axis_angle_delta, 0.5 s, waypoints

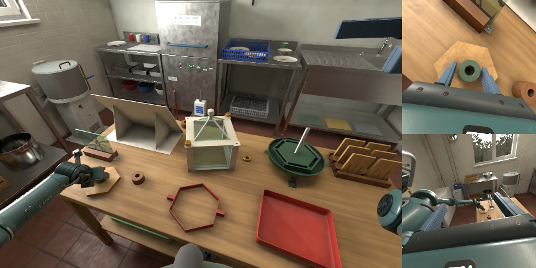R 310 -199 611, 27 96 -7, 96 -27 4, 110. L 603 410 37, 56 8 -83, 15 -99 0, 56. Base. Head -3 39. Camera 115 -5 649, 78 -4 -63, -6 -100 0

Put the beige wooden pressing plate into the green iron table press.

right position: 0.0 0.0 0.0
left position: 0.1 0.0 -0.4; rotation: 0.46 -0.88 0.13 0.1; gripper: 3.2
base: 0.0 0.0 0.0
